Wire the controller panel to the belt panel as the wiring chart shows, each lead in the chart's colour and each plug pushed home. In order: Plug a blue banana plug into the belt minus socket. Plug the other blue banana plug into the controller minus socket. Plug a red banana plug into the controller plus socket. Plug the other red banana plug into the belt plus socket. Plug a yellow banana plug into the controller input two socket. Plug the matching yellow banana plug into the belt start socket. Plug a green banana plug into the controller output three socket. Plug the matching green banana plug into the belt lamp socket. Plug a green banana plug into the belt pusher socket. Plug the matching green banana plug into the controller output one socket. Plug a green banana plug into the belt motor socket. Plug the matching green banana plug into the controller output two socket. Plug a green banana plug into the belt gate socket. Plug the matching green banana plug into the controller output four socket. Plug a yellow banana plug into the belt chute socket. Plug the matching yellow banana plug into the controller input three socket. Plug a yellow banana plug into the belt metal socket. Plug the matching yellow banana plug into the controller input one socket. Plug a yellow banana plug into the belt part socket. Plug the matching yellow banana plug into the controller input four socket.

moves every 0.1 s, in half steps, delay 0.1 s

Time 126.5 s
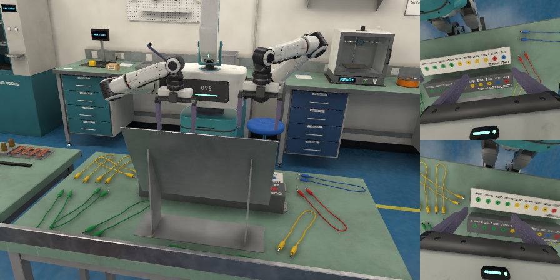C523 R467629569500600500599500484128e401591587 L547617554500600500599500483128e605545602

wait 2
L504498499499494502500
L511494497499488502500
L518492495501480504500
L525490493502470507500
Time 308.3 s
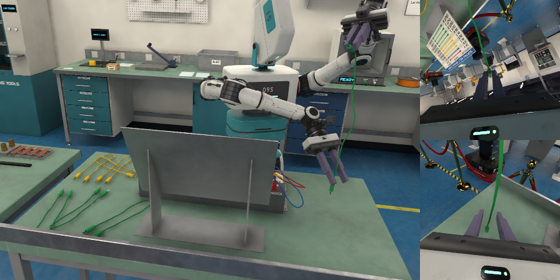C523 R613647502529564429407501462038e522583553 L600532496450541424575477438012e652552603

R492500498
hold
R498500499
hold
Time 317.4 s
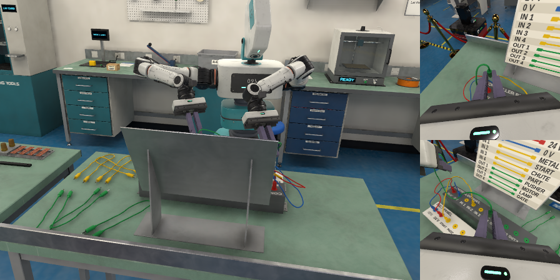C523 R489629550527566430406504467013e421581654 L554629518524564427405498468013e596569613

B443502456
B450502461
B457501467
R501502496 B467501474
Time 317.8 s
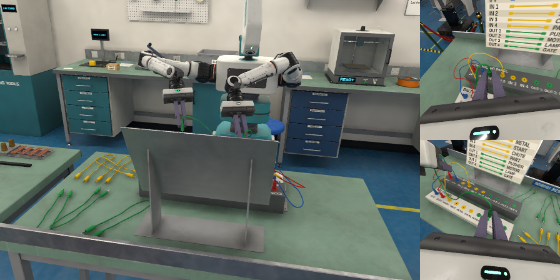C523 R470629589516566427402504482013e419581705 L530628548513563424402498482013e584569637

L502502499 B477501483
R502502494502500501500 L503504497 B489500491
R504502495 L504504495 B502500493
B517500483
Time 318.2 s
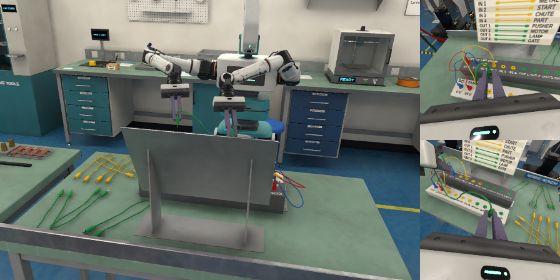C523 R466628601512566426401503486013e419581715 L524628558509563423401498487013e583569642

R497504497 L497504497 B532499467
B544498453
R494504498 L494504498 B552497443
B556497440
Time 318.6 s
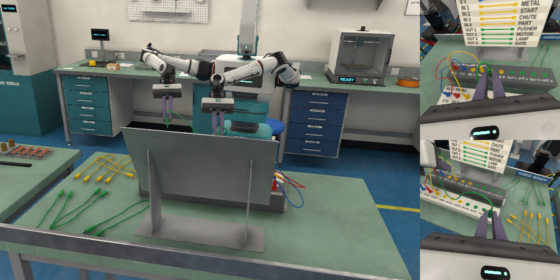C523 R451629597506566425400503495013e416581715 L506628549502564423400498496013e572569628

R499500502 B554497442
B546497450
B535498461
B521499477
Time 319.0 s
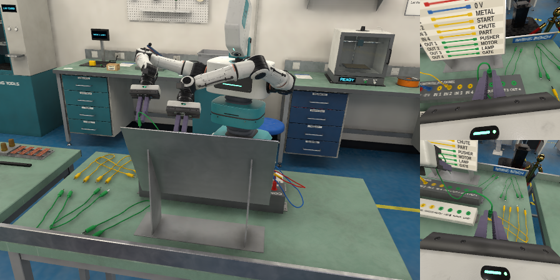C523 R420629594492567426401504514013e407581718 L465629537488564424401499514013e543569602

R504496499 L504496501
L506496500
hold
hold
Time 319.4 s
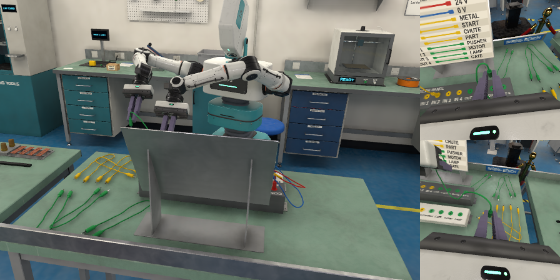C523 R416629595490567426401503516013e407581718 L459629536486564424401498517013e541569600

hold
hold
hold
hold
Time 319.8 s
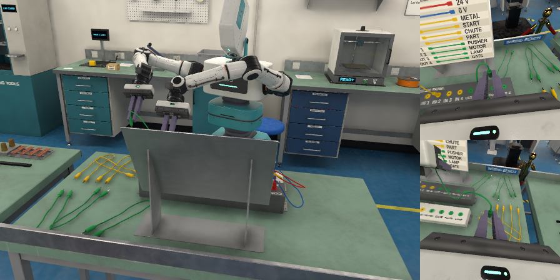C523 R417629595490567426401503516013e407581718 L460629536486564424401498517013e541569600

hold
hold
R500508500 L500516500
R500516500 L499538502e499524489
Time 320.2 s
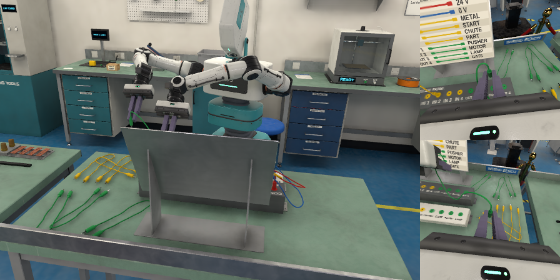C523 R417629595490567426401503516013e407581718 L460629536486564424401498517013e541569600

R502520501 L499562502e497540482
R502518501 L499578502
L499576502
R500504500 L499566502e498546487
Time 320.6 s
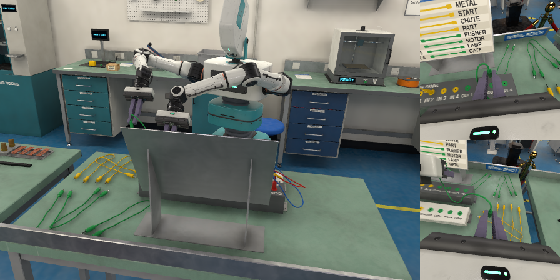C523 R417633595490567426401503516013e407582718 L460641536486564424401498517013e540576597

L499548502e500540487
R500500500 L500534500
L500518500
hold
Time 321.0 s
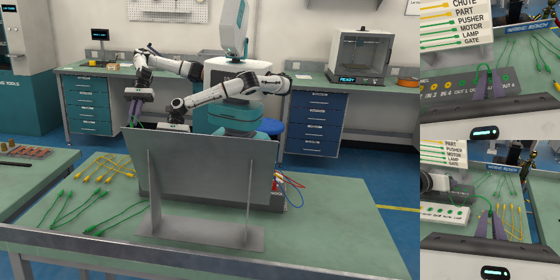C523 R417633595490567426401503516013e406582718 L459652536486564424401498517013e539584595

L500502500
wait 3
L500500500
L501502498
L501504496
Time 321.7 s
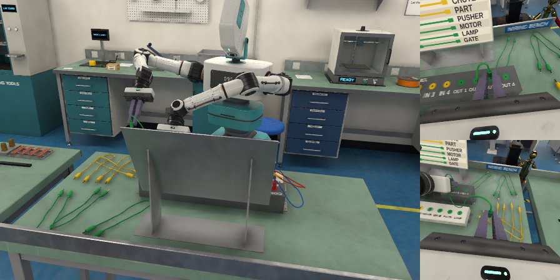C523 R417633595490567426401503516013e406582718 L459653536486564424401498517013e539585595

L501506498
L500508500
L500510500
L500510500
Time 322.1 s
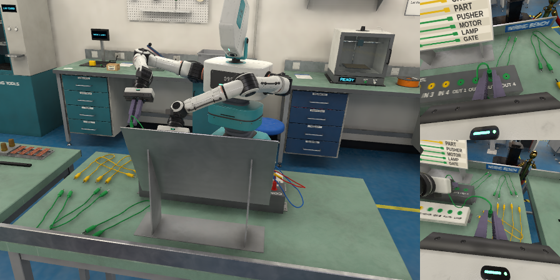C523 R417633595490567426401503516013e406582718 L460655536486564424401498517013e539585595

L500512500
L500512500
L500512500
L500512500
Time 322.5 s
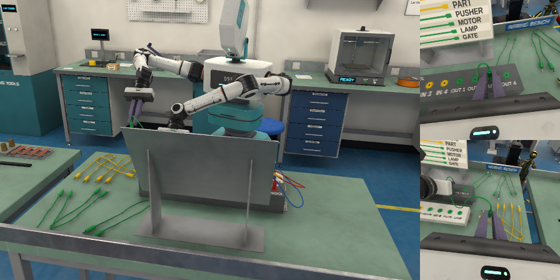C523 R417633595490567426401503516013e406582718 L460657536486563424401498517013e538587595

L500516500
L500516500e504518495
L500516500e504522493
L500522500e504520495
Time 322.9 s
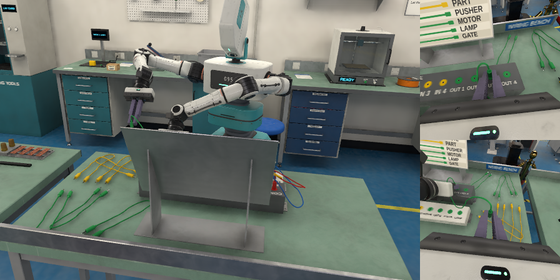C523 R417633595490567426401503516013e406582718 L460658536486563423401498517013e538589595

L500524500
L500528500
L500532500
L500530500
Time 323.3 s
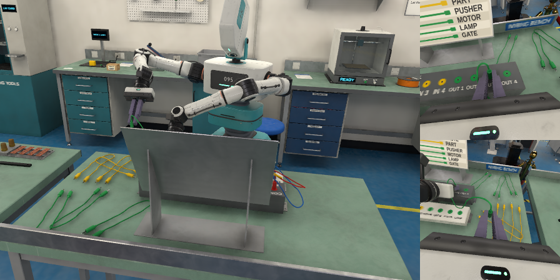C523 R417633595490566426401503516013e406582718 L460660536486562423401498517013e538591594

L502534501
L499504498502500499500
L500504500504500499500
hold
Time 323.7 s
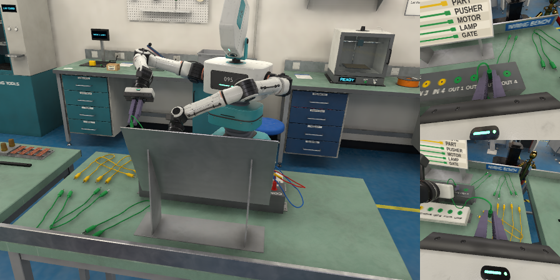C523 R417633595490567426401503516013e406582718 L460660536486562423401498516013e539591594

hold
hold
hold
L500500500500500500500
hold
hold
hold
L500500500500500500514
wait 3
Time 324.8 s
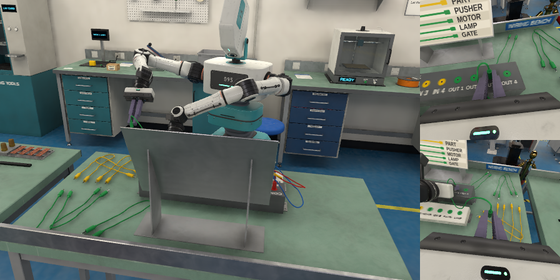C523 R417633595490567426401503516013e406582718 L460660536486562423401498517013e539591594

hold
hold
hold
L502498507506500500500
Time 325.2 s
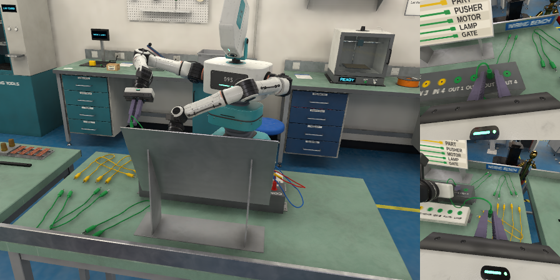C523 R417633595490567426401503516013e406582718 L460660536486562423401498517027e539591594

L504494516513500498500
L507482527520500495500
L509474540527500493500
L511466549535500494500
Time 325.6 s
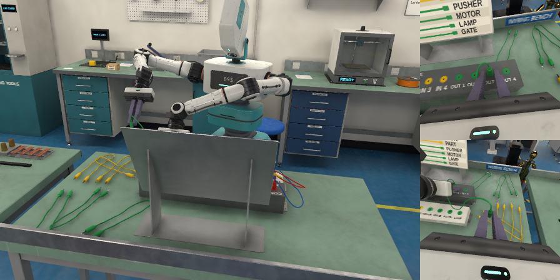C523 R417633595490567426401503516013e406582718 L460658539487569429401498516027e540588593

L510464557542500493500
L513460562545500490500
L513456562546500491500
L510442553540500493500
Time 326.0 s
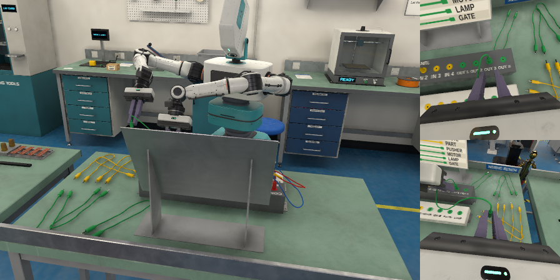C523 R417633595490567426401503516013e406582718 L463649553492590456401499516027e543582593

L506428537527500493500
L504418522514500496500
L502416509
L500432500
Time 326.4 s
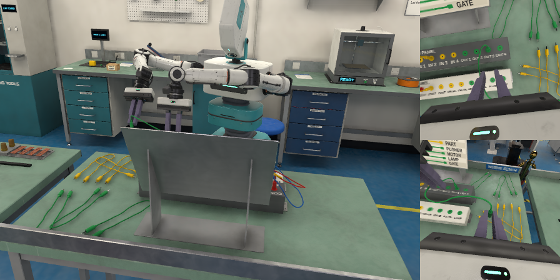C523 R417633595490567426401503516013e406582718 L464633560495596473401499516027e540576598

L500456500500500500500
L501478498
L501492498
hold
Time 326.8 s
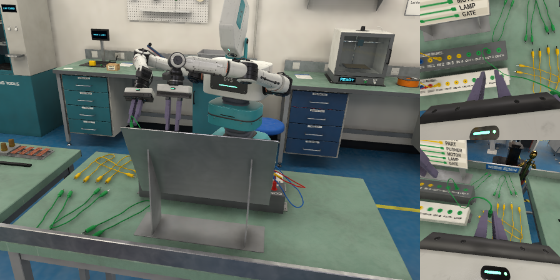C523 R417633595490567426401503516013e406582718 L464624560495596473401499516027e538574600

hold
hold
hold
hold
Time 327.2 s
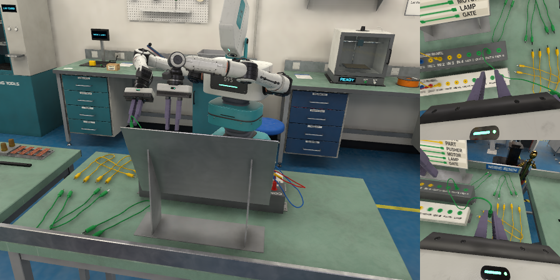C523 R417633595490567426401503516013e406582718 L464624560495596473401499516027e538574600

hold
R515500492 L512498493
R533502479 L530494484
R561502462 L555490468
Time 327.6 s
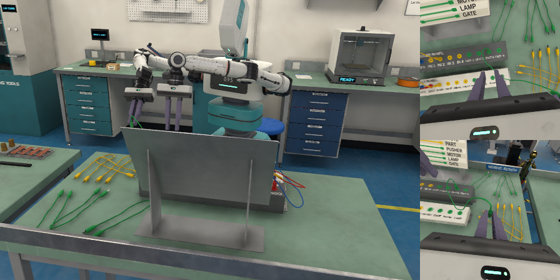C523 R418633594490566426401504516013e406582717 L465624560495596473401499516027e539573599

R582502449 L576486460
R594506442e517468407 L584484454
R594510442e524470403 L581486457
R582528449 L561488468
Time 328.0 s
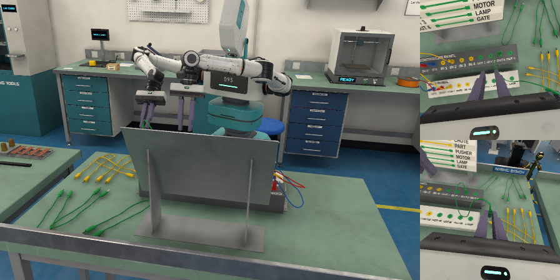C523 R434634584490567426401503516013e409576701 L480621552494596472401499516027e555570590

R568550460 L539492480
R551570469 L517496491
R536578477e509538446 L505500497
R520574487e507538462
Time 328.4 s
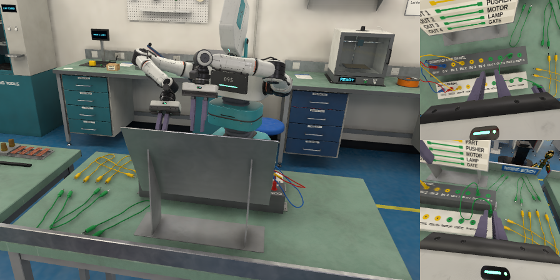C523 R450644575490567426401503517013e413578682 L490619547494596473401499516027e564569586

R510562495e502536478
R504548499e500530487
R500534500
R499518502
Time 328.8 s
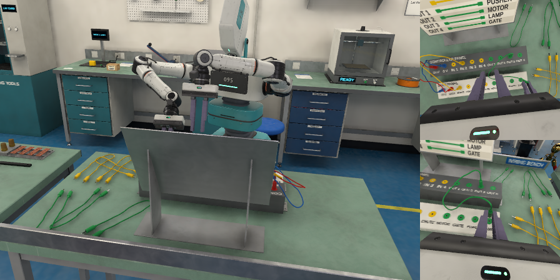C523 R453658573490566426401503516013e414586676 L490619547495596473401499516027e564570587

R500508500
hold
R500500500
hold
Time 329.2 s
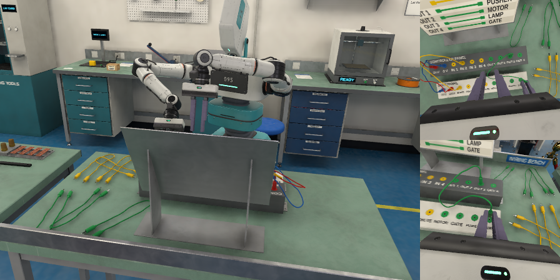C523 R453661573490567426401503516013e414588676 L490619547495596473401499516027e564569586

hold
R499500502
R497502503
R497504503
R499508502
R500510500
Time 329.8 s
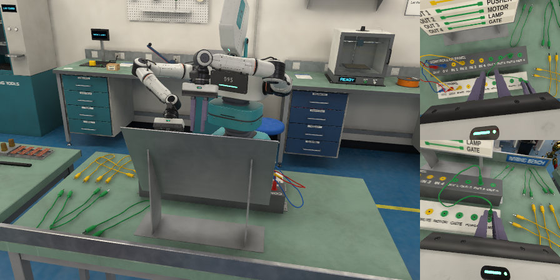C523 R452661573490567426401503516013e414588676 L490619547495596473401499516027e564569586

R500510500
R500510500
R500510500
R500512500
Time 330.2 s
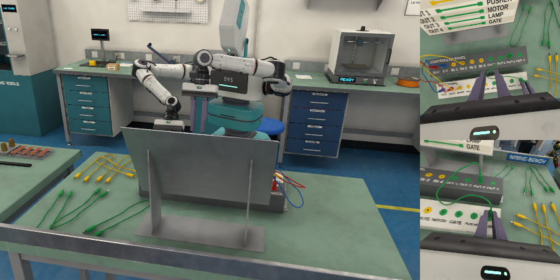C523 R452663573490566426401503516013e414590676 L490619547495596473401499516027e564569586

R500512500
R500514500
R500516500
R500516500
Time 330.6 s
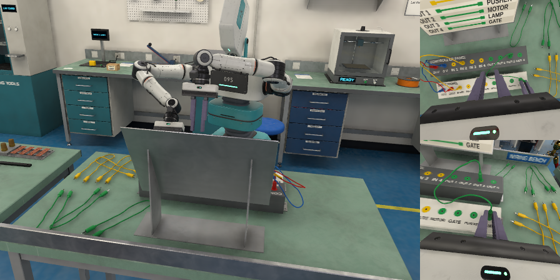C523 R452665573490566426401503516013e414591676 L490619547495596473401499516027e564569586

R500518500
R500522500e501504496
R499526502e504504493
R499524502
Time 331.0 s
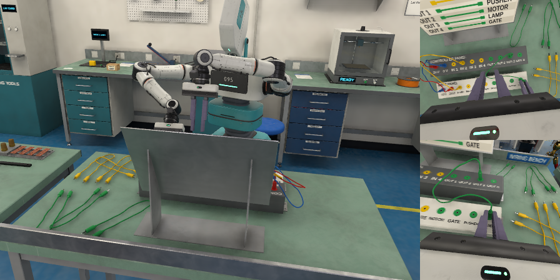C523 R452667573490565425401503516013e414593675 L490619547495596473401499516027e564570587

R499526502
R499532502
R498502499502500499500
hold
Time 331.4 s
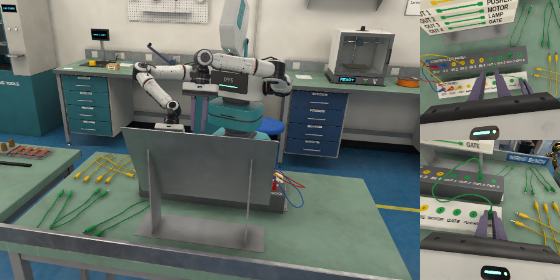C523 R452667573489564424401503516013e414593675 L490619547495596472401499516027e564570587

R500502500504500499500
hold
hold
hold
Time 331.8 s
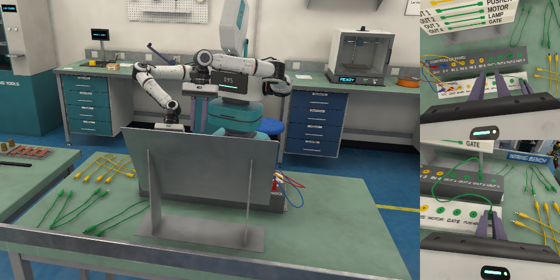C523 R452667573490565425401503516012e414593675 L490619547495596473401499516027e564570587

R499504502502500499515
hold
hold
hold
hold
